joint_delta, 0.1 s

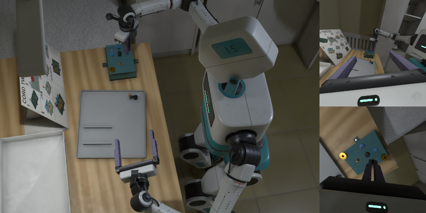R joints 70 74 -64 97 -94 97 58, 434 -442 82, 0 0 -100, -59 -81 0, 8. L joints 30 45 -14 105 -53 72 -37, 437 108 259, 2 -99 -10, -94 -6 33, 128. Torso joints 309. Base. Camera 491 847 1814, -9 -49 -87, -99 10 5

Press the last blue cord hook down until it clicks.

R494500498499498492499501 L501499499499499500501500 B500500500
